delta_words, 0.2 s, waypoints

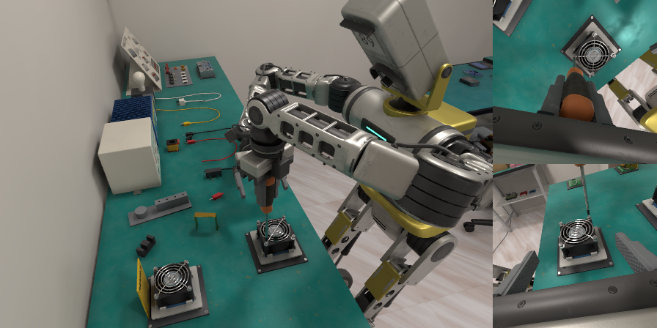R 30 569 654, 23 38 -90, -97 0 -25, 110. L 30 467 514, 0 100 0, 71 0 70, 29. Base. Camera 694, -2 59 81, 100 3 0

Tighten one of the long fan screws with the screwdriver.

R right 0 L left 1 away 1 ccw 27 close 29 B500500500
